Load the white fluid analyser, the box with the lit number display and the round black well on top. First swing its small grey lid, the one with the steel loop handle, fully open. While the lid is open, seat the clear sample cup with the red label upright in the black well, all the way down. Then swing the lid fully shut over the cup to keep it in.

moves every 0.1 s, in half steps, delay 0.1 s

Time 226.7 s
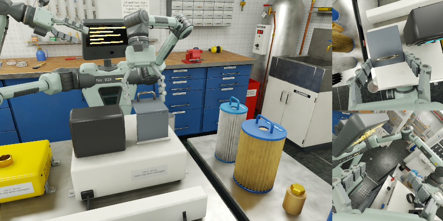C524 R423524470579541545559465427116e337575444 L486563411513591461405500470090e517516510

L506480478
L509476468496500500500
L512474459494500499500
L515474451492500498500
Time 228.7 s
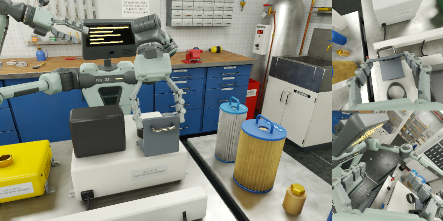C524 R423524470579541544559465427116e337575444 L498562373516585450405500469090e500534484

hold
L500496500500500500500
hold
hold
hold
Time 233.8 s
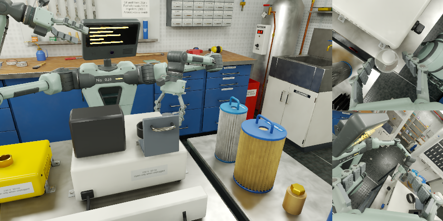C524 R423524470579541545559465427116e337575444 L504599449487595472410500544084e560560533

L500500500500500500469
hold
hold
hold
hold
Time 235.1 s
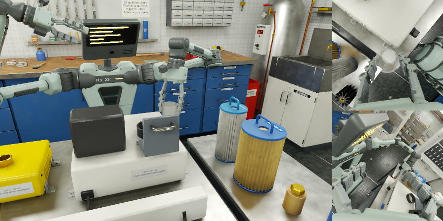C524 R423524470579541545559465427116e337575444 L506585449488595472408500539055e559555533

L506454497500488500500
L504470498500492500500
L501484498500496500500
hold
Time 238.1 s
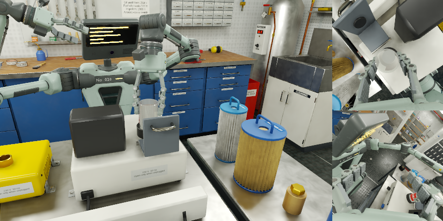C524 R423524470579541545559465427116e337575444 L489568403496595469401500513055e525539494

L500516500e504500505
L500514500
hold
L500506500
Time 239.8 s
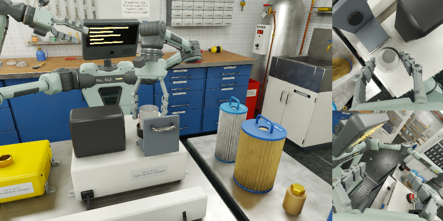C524 R423524470579541545559465427116e337575444 L489571403496595469401500513077e526540495

hold
L501494503
L499476509
L501456514500498500530
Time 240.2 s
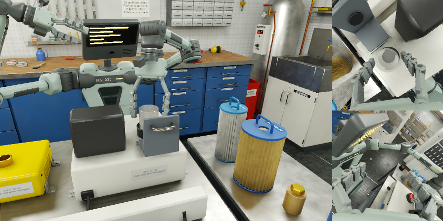C524 R423524470579541545559465427116e337575444 L489570404496595470401500513078e526540495

L503442515498498499500
L504444505498496499500
L507460483494488499500
L511478460489482498500
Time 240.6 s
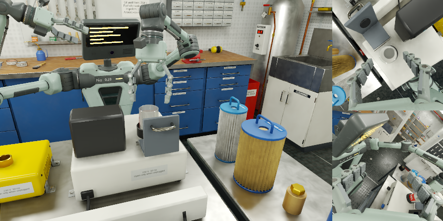C524 R423524470579541545559465427116e337575444 L490559405497595468401500510094e524535496

L515484442487476499500
L518486429485472498500
L518486425483470497500
L517484427480470498500
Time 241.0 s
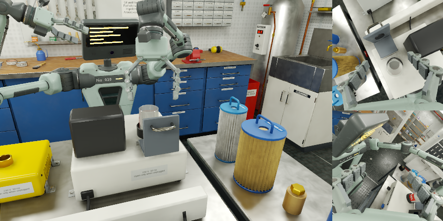C524 R423524470579541544559465427116e337575444 L493555392505591459400501491108e516534492

L516486433482474499500
L514490444485478498500
L510492459488484497500
L506494473492490498500
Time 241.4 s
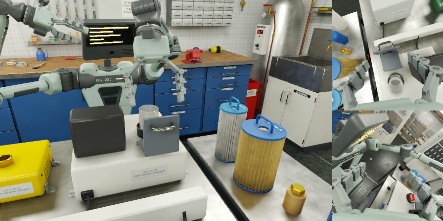C524 R423524470579541544559465427116e337575444 L496552379514586451404500473108e504535485

hold
hold
hold
hold
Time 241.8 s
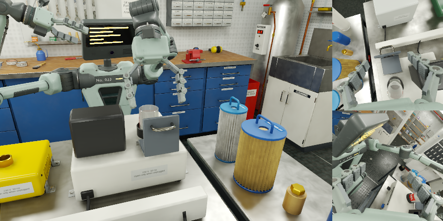C524 R423524470579541545559465427116e337575444 L497552377516585450405500470108e500536483

L503512490
L506526482
L505534480
L506530482
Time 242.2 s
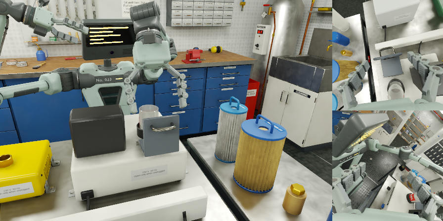C524 R423524470579541545559465427116e337575444 L498556374516585450405500470108e500537482

L504524486
L503520488
L501512494
hold
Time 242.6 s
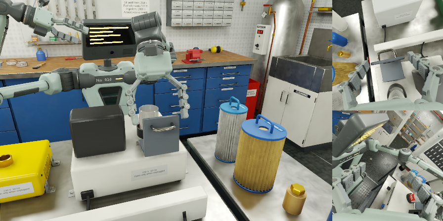C524 R423524470579541545559465427116e337575444 L499561371516585450405500470108e499540480

hold
L500498500500500500480
hold
hold
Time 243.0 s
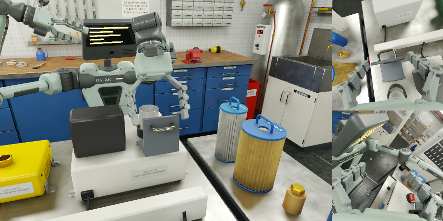C524 R423524470579541545559465427116e337575444 L499561371516585450405500470108e499541480

hold
hold
hold
L498500499500500500497
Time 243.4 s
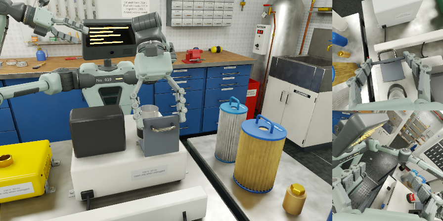C524 R423524470579541545559465427116e337575444 L499561371516585450405500470090e499541480

hold
L497500501
L496494507
L493488517502500501500
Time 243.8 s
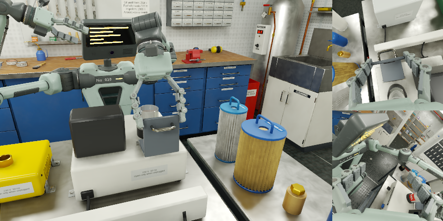C524 R423524470579541545559465427116e337575444 L499561371516585450405500470090e499540480

L490480529503500502500
L487476539503500502500
L485478547505500503500
L481482553507502504500
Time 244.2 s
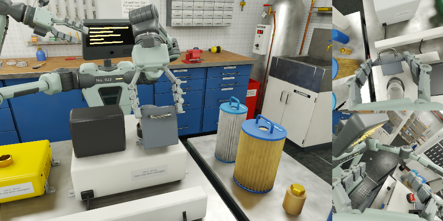C524 R423524470579541545559465427116e337575444 L497556378517586451405501469090e503537483

L480488558507502504500e537474533
L479494560508502502508
L479502560508502502507
L481508556507502504500
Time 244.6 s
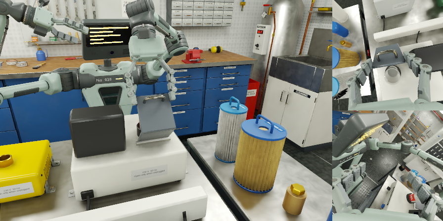C524 R423524470579541545559465427116e337575444 L492553391515588455405501469090e511532491

L483512550507502504500
L486516545
L487516539505502503500
L489516531505502503500
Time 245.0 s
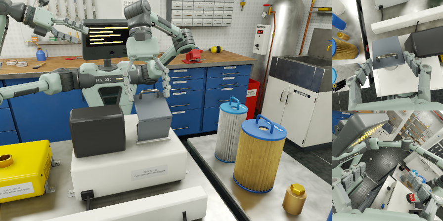C524 R423524470579541545559465427116e337575444 L489556402515589458405501469090e519530497

L491514523505502503500
L493514519
L495512513
L497510510
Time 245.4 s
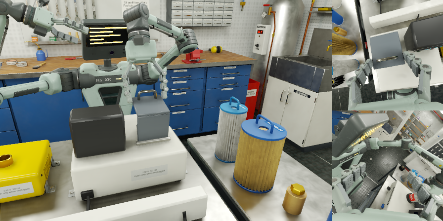C524 R423524470579541545559465427116e337575444 L487559407514591460405501469090e522530499

L496508507502502504500
L497506505
L498504503
L498504503
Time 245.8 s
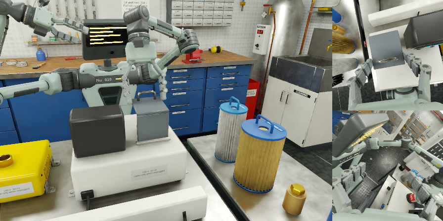C524 R423524470579541545559465427116e337575444 L487561408513591461405500469090e523531499

hold
L499502502
L499502502
L499504502
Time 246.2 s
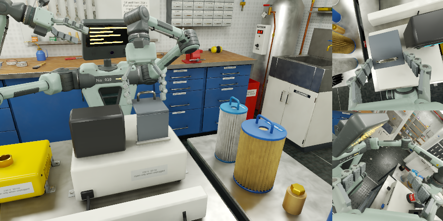C524 R423524470579541545559465427116e337575444 L487561409513591461405500469090e524531500

L499504502
L499504502502502501500
hold
L499504502
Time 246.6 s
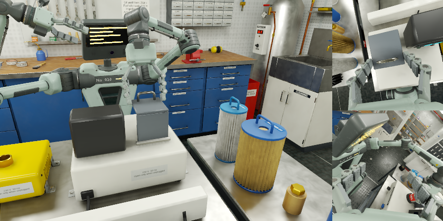C524 R423524470579541545559465427116e337575444 L487561409513591461405500469090e524531500

hold
L498504503
hold
hold
L500500500500500500500
hold
hold
hold
L500500500500500500518
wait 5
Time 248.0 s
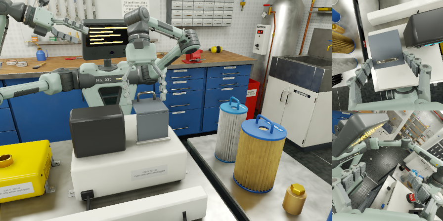C524 R423524470579541545559465427116e337575444 L487561409513591461405500469090e525531500

hold
hold
hold
hold
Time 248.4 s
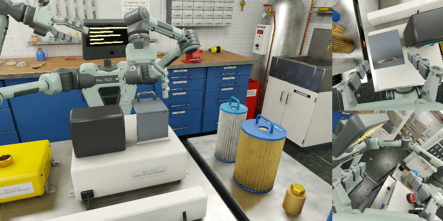C524 R423524470579541545559465427116e337575444 L487561409513591461405500469108e525531500

L499494502
L497482510502500501500
L492468521502500501508
L490452529
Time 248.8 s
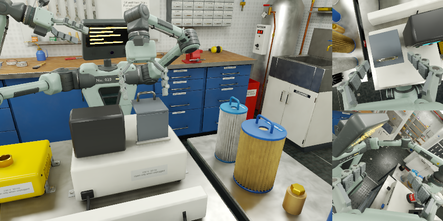C524 R423524470579541545559465427116e337575444 L486559411512591461405500469108e524530500

L489446535
L487452543
L486464545
L489474535
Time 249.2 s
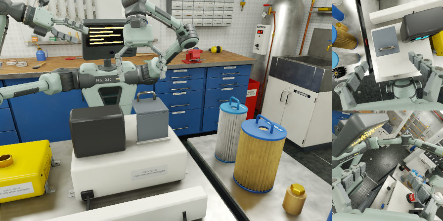C524 R423524470579541545559465427116e337575444 L483548419512591461405499469116e524526504

L492484521
L497494510
hold
hold
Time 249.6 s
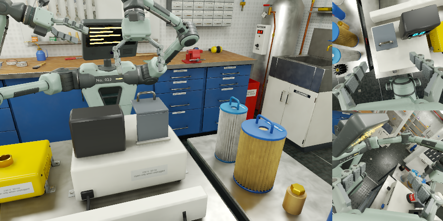C524 R423524470579541545559465427116e337575444 L482545423512591461405500469116e524524507

hold
hold
hold
hold
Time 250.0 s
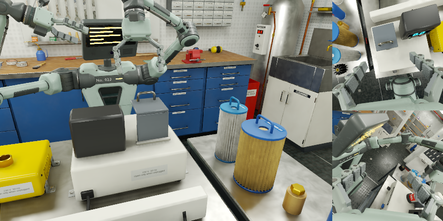C524 R423524470579541545559465427116e337575444 L482545423512591461405500469116e524524507

hold
hold
hold
hold
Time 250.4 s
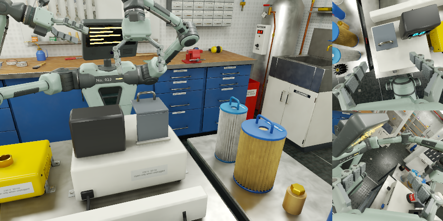C524 R423524470579541545559465427116e337575444 L482545423512591461405500469116e524524507

done
